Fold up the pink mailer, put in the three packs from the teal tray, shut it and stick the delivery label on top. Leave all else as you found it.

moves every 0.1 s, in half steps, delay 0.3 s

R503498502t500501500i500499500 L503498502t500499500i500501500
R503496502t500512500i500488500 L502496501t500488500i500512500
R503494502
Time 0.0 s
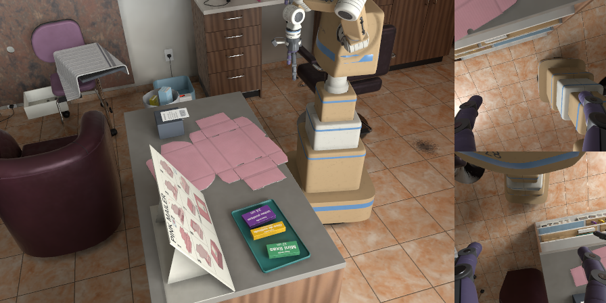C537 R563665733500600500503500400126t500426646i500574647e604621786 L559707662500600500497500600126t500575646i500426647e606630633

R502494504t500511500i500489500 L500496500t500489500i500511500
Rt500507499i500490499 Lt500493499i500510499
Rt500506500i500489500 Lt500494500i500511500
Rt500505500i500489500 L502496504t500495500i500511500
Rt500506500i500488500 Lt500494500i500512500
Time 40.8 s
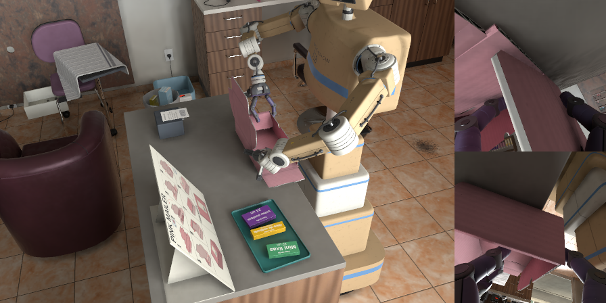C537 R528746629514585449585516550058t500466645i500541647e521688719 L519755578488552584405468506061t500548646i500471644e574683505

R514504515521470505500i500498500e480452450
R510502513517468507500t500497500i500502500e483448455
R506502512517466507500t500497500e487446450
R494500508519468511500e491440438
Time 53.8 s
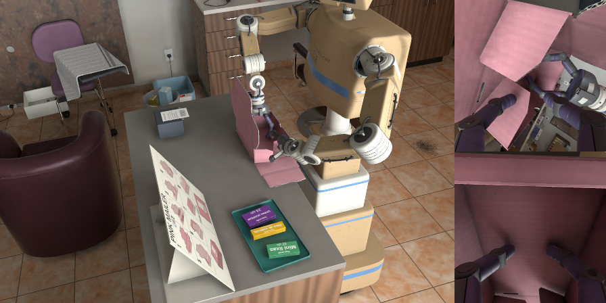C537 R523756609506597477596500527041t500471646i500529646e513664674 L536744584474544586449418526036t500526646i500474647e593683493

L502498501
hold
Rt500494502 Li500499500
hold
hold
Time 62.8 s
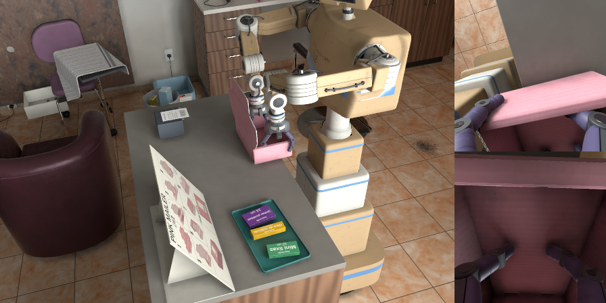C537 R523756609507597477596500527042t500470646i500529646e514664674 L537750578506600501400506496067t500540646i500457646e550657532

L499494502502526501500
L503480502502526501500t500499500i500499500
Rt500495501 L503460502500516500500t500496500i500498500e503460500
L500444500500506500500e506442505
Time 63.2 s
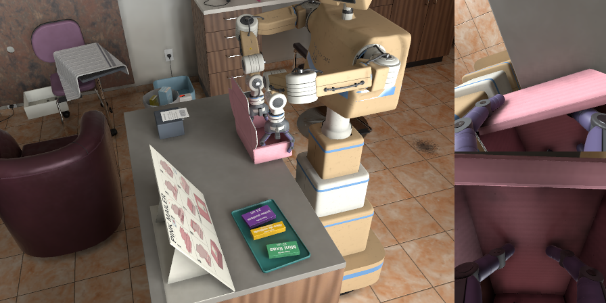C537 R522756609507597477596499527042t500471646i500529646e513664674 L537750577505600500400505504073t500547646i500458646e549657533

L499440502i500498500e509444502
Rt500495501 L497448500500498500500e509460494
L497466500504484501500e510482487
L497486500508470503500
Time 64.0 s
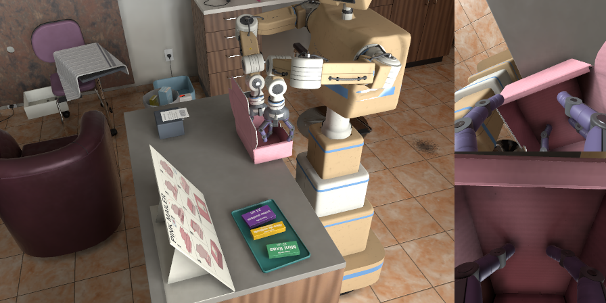C537 R522756609507597477596500527042t500471646i500529646e513664674 L536736577503600503400503506072t500545646i500456647e552644530

L499508502508474503500
L500514500504484501500
L502516501
L502516501
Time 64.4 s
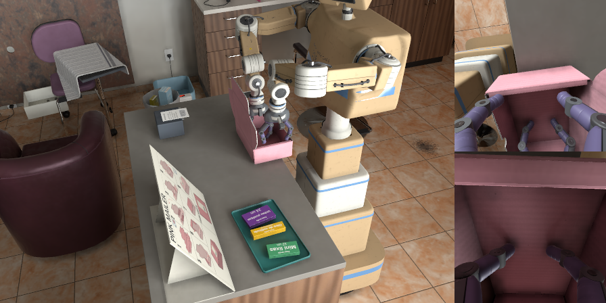C537 R522756609507597477596500527042t500471646i500529646e513664674 L534736578498599512402500479072t500545646i500456647e555647524

L502520501
L502522501
L503524500
L503528500i500501502
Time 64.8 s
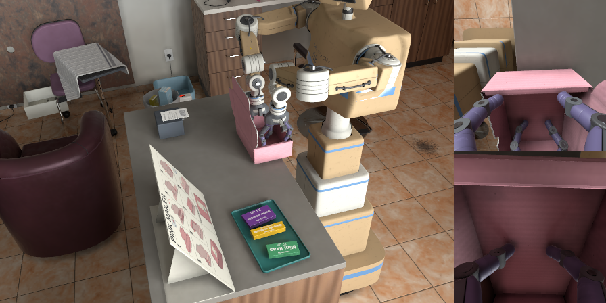C537 R523756609507597477596500527042t500471646i500529646e513664674 L534738578496599514404500473073t500545646i500456646e555649522

Li500502502
Ri500513503 Lt500500501i500502503
R500498500500500500500 L500498500500500500500t500499501i500503503
Rt500496502
Rt500499501 L500502503i500503502
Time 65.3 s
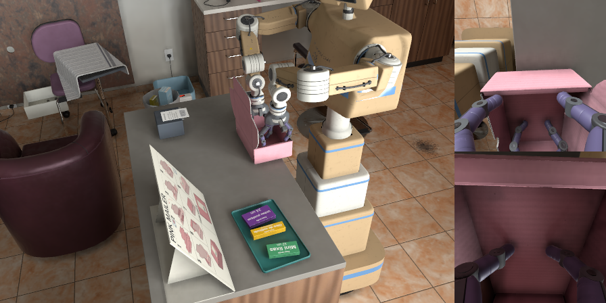C537 R523756609507597477596500527042t500470646i500529646e514664674 L534738578496599514404500473073t500544645i500455645e555649522

R508502503t500503500i500505501 Li500501500
Rt500504499i500504501 Lt500501500i500500499
R506506502i500503501 L506496502t500490500i500508499
R505512504i500502500 L507486500t500488500i500511499
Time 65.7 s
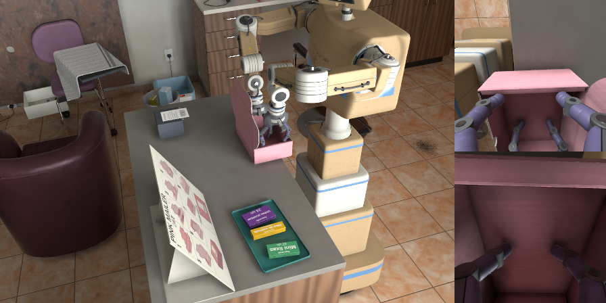C537 R522755609508597477596499527052t500467647i500536648e513664674 L533738578496599514404500472070t500544646i500457648e555649522

R505516504i500501500 L506480492502496501500t500488500i500512500
Ri500501500 L501484468508482503500t500493500
Ri500499501 L495490446515470506500t500491498i500513497
R503514502i500498501 L488492436518466509500t500497500i500502500
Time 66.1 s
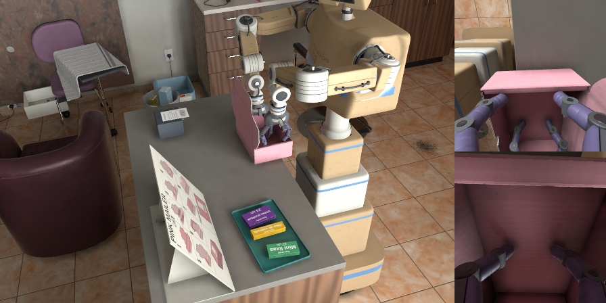C537 R522755609508597477596499527047t500470646i500534648e513664674 L534737578496599514404500472058t500537646i500463647e555649522

Ri500497501 L478488439520466510500t500493499i500510498
Ri500496501 L466484448520468510500t500500501i500499501
Ri500495501 L455482459520468510500t500494499i500509498
Ri500494501 L450480473518468509500t500501500i500497501
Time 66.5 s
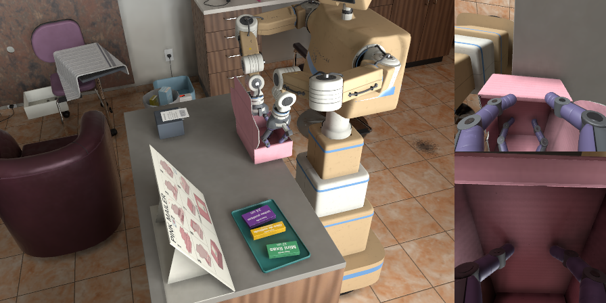C537 R522756609507597476596499527048t500470646i500534647e513664674 L533735568489597521410500456035t500527645i500475645e565650509

Rt500501500i500493501 L450474488520466510500t500501500
L458470506518466509500t500503501
Ri500492500 L466466522518466509500e504496498
Ri500491500 L481464536518466509500
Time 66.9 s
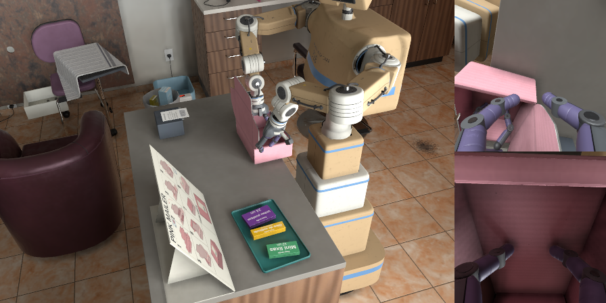C537 R522756609507597477596499527048t500470646i500534647e513664674 L523731559476592531423502436028t500524645i500479645e575653499

Rt500502500i500490500 L501466538517468507500
Ri500489500 L536480532512476504500
L556492529507482500500
Rt500503500i500488499 L556496539504484495500
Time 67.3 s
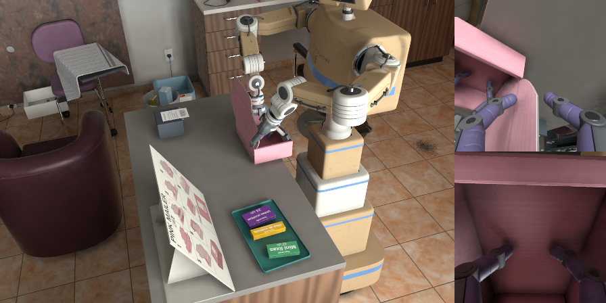C537 R522756609508597477596499527047t500469646i500533647e513664674 L516725563463586536441508419036t500527646i500474646e577653498

Ri500487499 L544496555503484492500
L526496569503480492500t500497499
Rt500503500i500488499 L510496574506476495500
Ri500488499 L491494573512472501500t500492498
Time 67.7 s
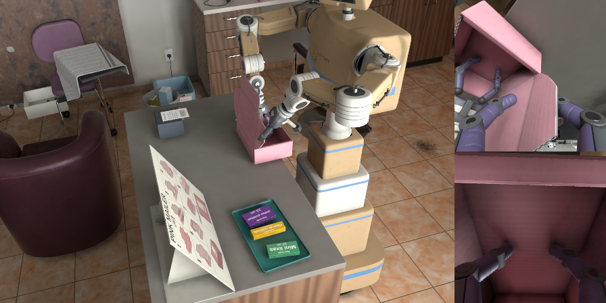C537 R523756609508597477596499527047t500469646i500533647e513664674 L524722569456583535455513412038t500529647i500474646e578653498

Rt500503500 L472492564514470505500t500491498
L458492553514468508500t500490498e452492561
L446492540514466511500
Rt500503500 L440492520514464511500t500495499
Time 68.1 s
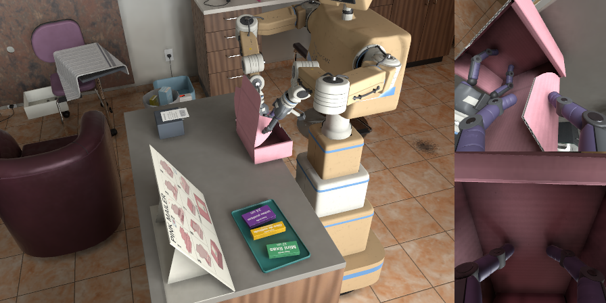C537 R522756609507597477596499527043t500470646i500529647e513664674 L526722582453583531471519406041t500532647i500474646e564649510

Ri500496500 L448492506514468511500t500498500
Ri500497500 L472494501510480507500
Ri500498500 L493496502505490504500t500501500
Ri500500501 Lt500502500
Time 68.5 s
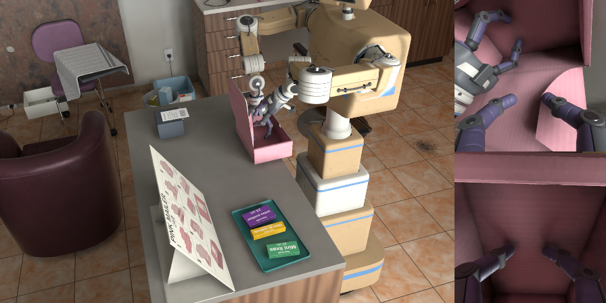C537 R522756609507597476596500527036t500471646i500523646e514664674 L515720590441577526494528404032t500523645i500474646e556649521

Ri500501501 Lt500503501
Ri500501501 Lt500503501
Ri500502501 Lt500503501
Ri500503501 Lt500504501
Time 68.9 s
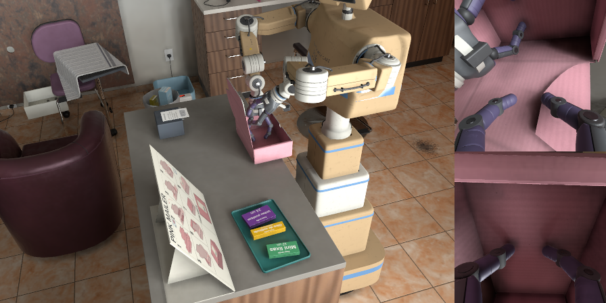C537 R522756609506597476596500527036t500471646i500524646e514664674 L512720590436573524502533405032t500523645i500474646e555649523

Rt500501501i500504502 L512506494498500496500t500514501i500491500
Ri500505502 L541526478495500479500t500525500i500483500
Ri500505502 L562540464492500467500t500525499
Ri500506502 L559542454491502461500t500520498
R510506493t500499501i500507502 L547538453493504460500t500505500
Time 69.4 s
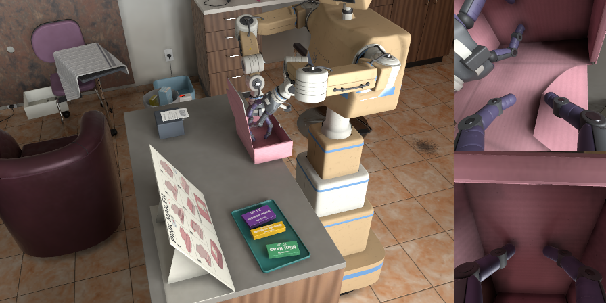C537 R522756609506597476596500527036t500472646i500525646e513664674 L513721589438575523503532405043t500531646i500471646e555649523

R520492463 L542532449493502462500t500495501
R521480441i500508502 L540524445492502467500t500491501
R497482453t500499500i500504501 L544518438493500470500e527494467
R475490479t500499499i500499499 L540512433493498475500
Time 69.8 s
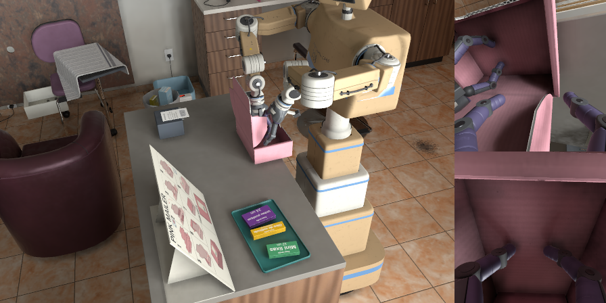C537 R523756608506597477596500527038t500472646i500526646e514664674 L525730580461590519509524403078t500552645i500458646e558650517

R463496493i500497499 L532510427491496481500
R462496494 L522508424491494486500t500499500
R460498493 L512506417491492488500
R464498491 L503504412492490491500
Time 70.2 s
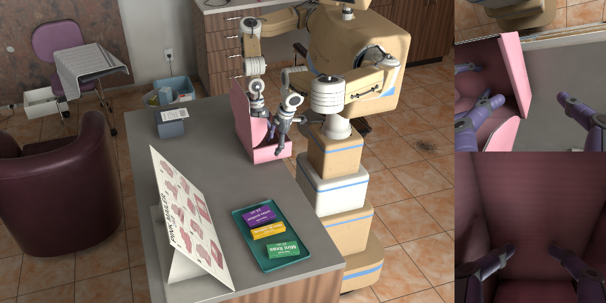C537 R521753599507597477596499527044t500471646i500531648e517663665 L533734565479597515514518403070t500544646i500458646e564650510

R464498491 L492502410492488494500
R474484495 L486502408491486496500
R496454502 L481502409491486498500e529494481
R509434519497504500500 L476502408492486501500e522498487
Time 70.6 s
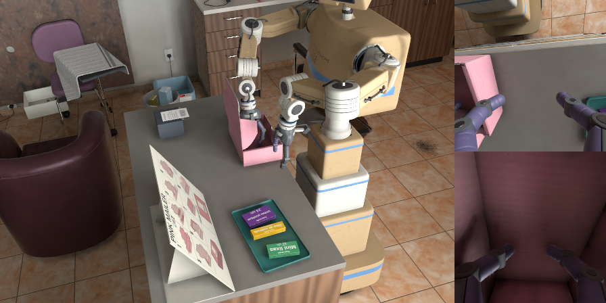C537 R513753597507597477596499527043t500470646i500530647e518663663 L535736547486599508521511403069t500543646i500458646e573651502

R504442548492512494500 L475500409492486501500e520502487
R491454573487520488500 L473500413492486501500
R482462589485524484500 L469502417490486503500
R480460595483526483500e480494632 L468502419492486504500
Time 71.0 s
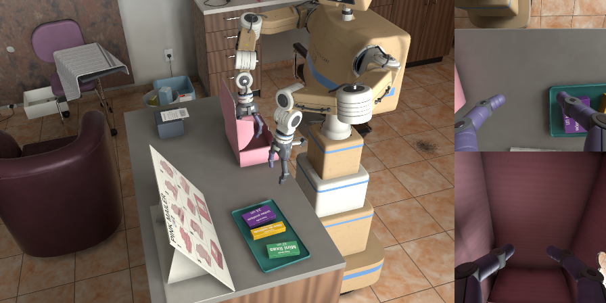C537 R511744598506597475597500525043t500470646i500530647e517659665 L530737527487599502531506405069t500543646i500458646e580650497

R482458599483528480500 L471502421492486504500
R482456599483526480500 L478500439492488504500
R481456603483526480500 L489500467
R481456600483526480500
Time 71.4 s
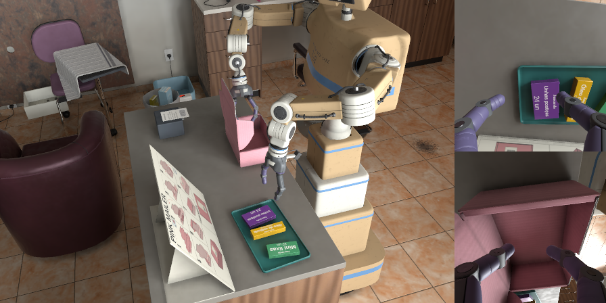C537 R507736616511592463599491508043t500470646i500530647e511657690 L523738508486599496540502408069t500543646i500458646e582651496

R480456597484526478500 L500496503
R480458595484524478500
R481458590485522479500
R485464574487516483500
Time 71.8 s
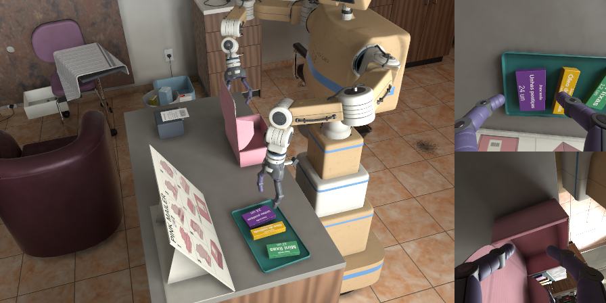C537 R503726636515585449597478491043t500470646i500530647e515657718 L521739502485599493544500410069t500543646i500458646e581652496

R495480541493508490500
hold
hold
hold
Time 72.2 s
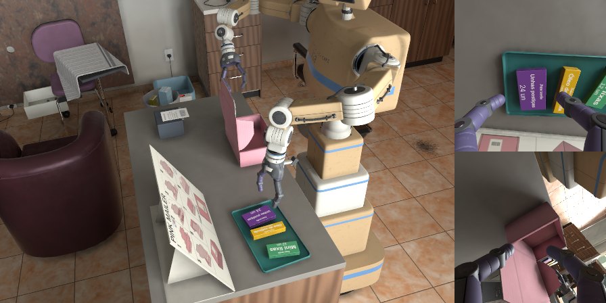C537 R499719652517577438591464480043t500470646i500530647e524657736 L521738502485599492544500410069t500543646i500458646e581652496

hold
hold
R503496502 L506496502
hold
R504498501
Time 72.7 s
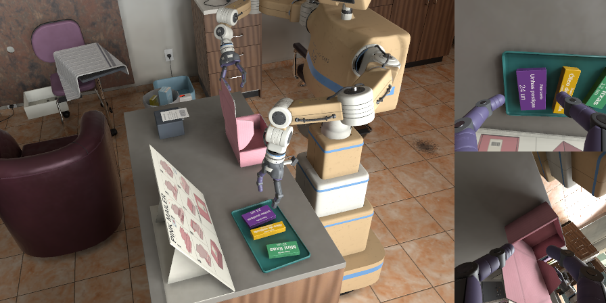C537 R499719652518577438591463480043t500470646i500530647e524658737 L521738502485599492544500410069t500543646i500458646e581652496

hold
hold
L497532498
L491566496
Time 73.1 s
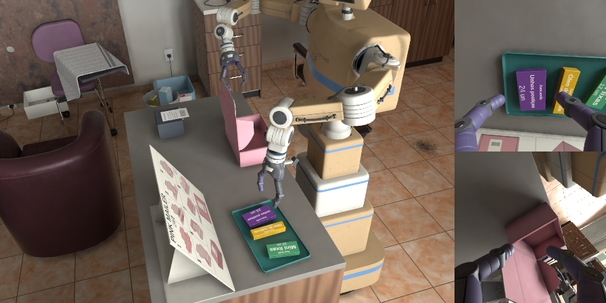C537 R499719652518577438591463480043t500470646i500530647e525657737 L521738502485599492544500410069t500543646i500458646e581652496

L491568496500498500500
L492550497
L497538498
L498528499
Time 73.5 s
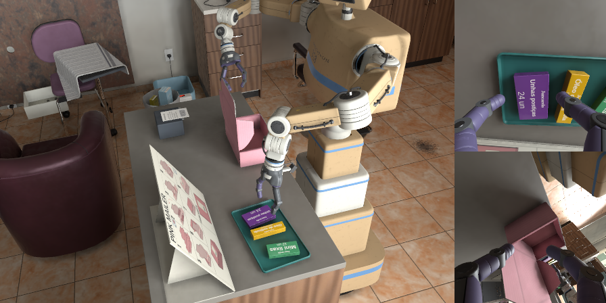C537 R499719653518577438591463480043t500470646i500530647e525658737 L520747502485599493544500410069t500543646i500458646e579655496

L500516500
hold
hold
hold
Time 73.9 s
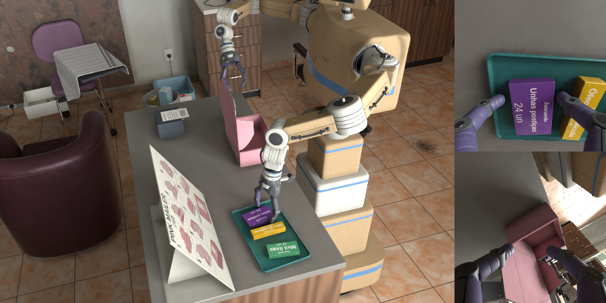C537 R499719652518577438591463480043t500470646i500530647e525657737 L519755501485599492545500410069t500543646i500458646e577661498

Lt500495500i500505500
hold
Lt500495500
Lt500495500i500505500
Lt500495500i500505500
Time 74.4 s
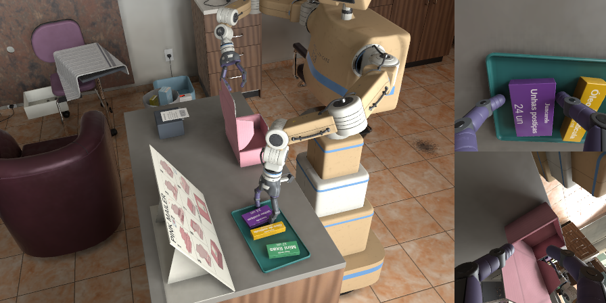C537 R499719653518577438591463480043t500470646i500530647e525658737 L518755501485599493544500410066t500541646i500458646e577661498

Lt500495500
Lt500495500i500505500
Lt500499500i500500501
Lt500495499i500508499
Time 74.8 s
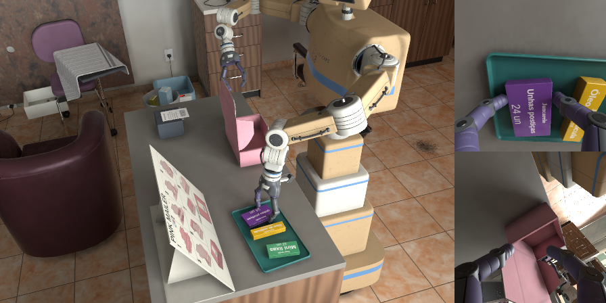C537 R499719653518577438591463480043t500470646i500530647e525658737 L519755501485599492545500410057t500536646i500463646e577661498

Lt500490498i500516498
Lt500486497i500521496
hold
Lt500486497i500521496
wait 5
L504486501
L503466502
L509450522500502500500
L524448552500504500500e507470498
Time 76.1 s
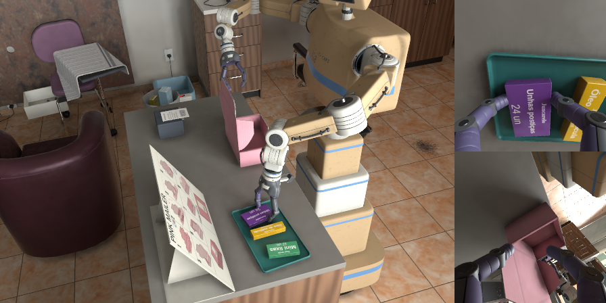C537 R499719653518577438591463480043t500470646i500530647e525658737 L518755501485599493545500410052t500533646i500465646e577661498

L533456579500506500500e503474500
L537464595501506498500e494478505
L536468599501506498500e483480513
L537470605501506498500e472480521
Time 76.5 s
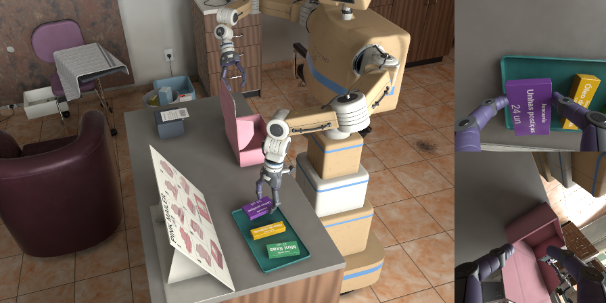C537 R499719652518577438591463480043t500470646i500530647e525658737 L520747506484599493543500410052t500533646i500465646e579657497

R502496501 L535470603501506498500e459470535
L533470607502508497500e452462544
L527474607502508497500e447456555
L523476607502508497500e443462567
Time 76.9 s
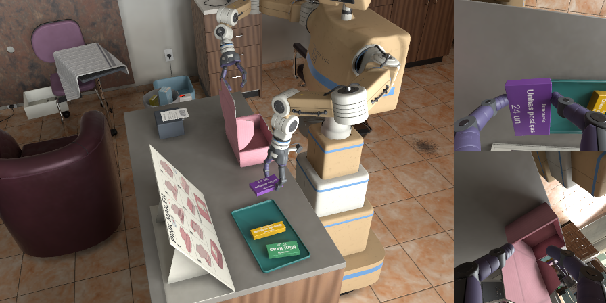C537 R499719653518577438591463480043t500470646i500530647e525658737 L528741526484598493539500408052t500533646i500465646e577652499

L519478606501508498500e443474570
L512482611501508498500e440482580
L504486612501508498500e444476593
L493490610501508498500e451474603
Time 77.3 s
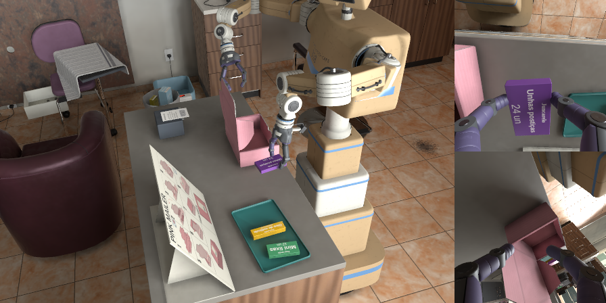C537 R499719653518577438591463480043t500470646i500530647e525657737 L533736548485599495534500406052t500533646i500465646e566643509

L480492607500508500500e458486601
L468496601502506501500e466500597
L453498594502506501500
L435498584500506503500
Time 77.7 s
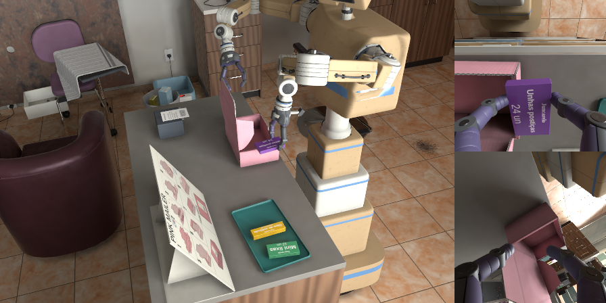C537 R499719653518577438591463480043t500470646i500530647e525657737 L534733571485599496529500404052t500533646i500465646e555638529

L442498562499506504500
L471498529
hold
hold
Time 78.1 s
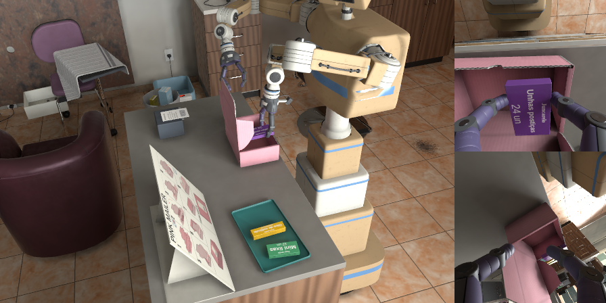C537 R499719653518577438591463480043t500470646i500530647e524657737 L524733592485599496525500403052t500533646i500465646e549639549

hold
L502496497502500501500
L501502498
L503532500
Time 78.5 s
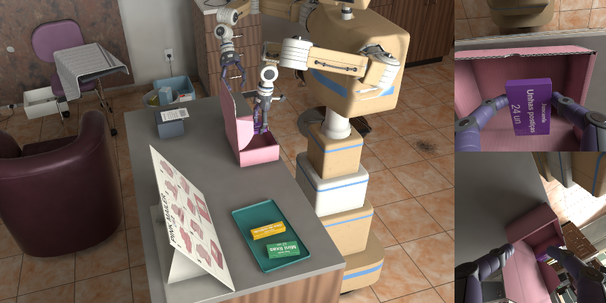C537 R499719653518577438591463480043t500470646i500530647e524657737 L520733595484599496523500403052t500533646i500465646e548640553

L503562500
L503574500
L504570498
L504556498e494536511
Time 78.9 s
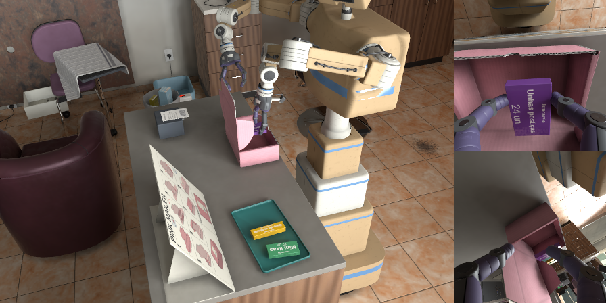C537 R499719653518577438591463480043t500470646i500530647e525657737 L520736595483599496523500403052t500533646i500465646e547642553

L504540498
L501528498
L503522500
hold
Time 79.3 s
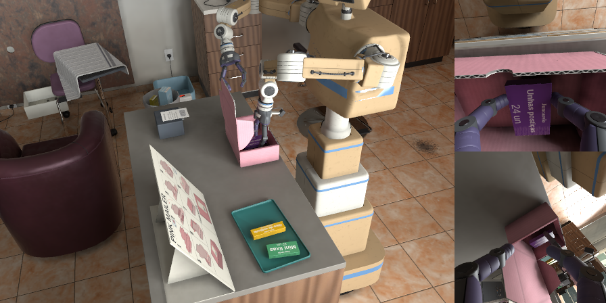C537 R499719653518577438591463480043t500470646i500530647e525658737 L520750595484599496523500403052t500533646i500465646e545652555

L504502498
hold
hold
Lt500490498i500516497
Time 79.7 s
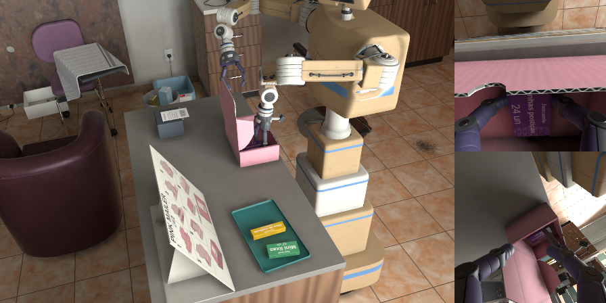C537 R499719653518577438591463480043t500470646i500530647e525658737 L520756595483599496523500403052t500533646i500465646e545655556

Lt500496499i500505499
Lt500501500i500499500
Lt500503500i500497500
Lt500505500i500495500
Lt500507500i500493500
Li500493500
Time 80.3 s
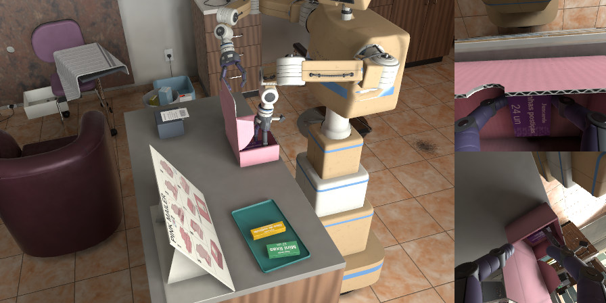C537 R499719653518577438591463480043t500470646i500530647e525658737 L520756595483599496523500403055t500535646i500464646e545655556

Li500494500
Lt500501500i500495500
Li500497501
L503494500
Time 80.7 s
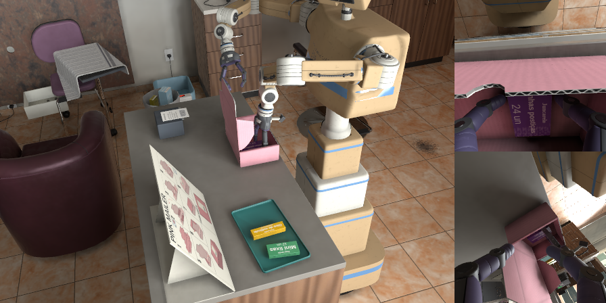C537 R499719653518577438591463480043t500470646i500530647e525658737 L520756595483599496523500403067t500542646i500458646e545655556

L503484500
L501468498i500503500
L502434497i500504500
L503408492
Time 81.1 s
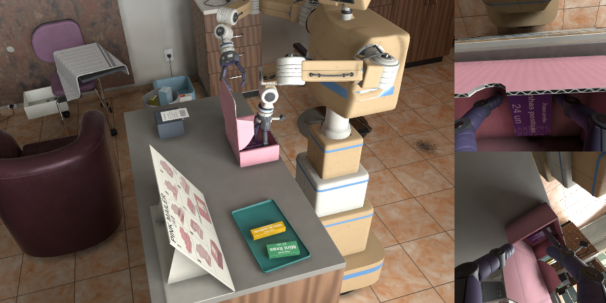C537 R499719653518577438591463480043t500470646i500530647e525658737 L520755596483599496523500403071t500542646i500454647e545655556

L505414469
L508436442499502502500
L510466416e520470425
L511486398498502503500e525482416
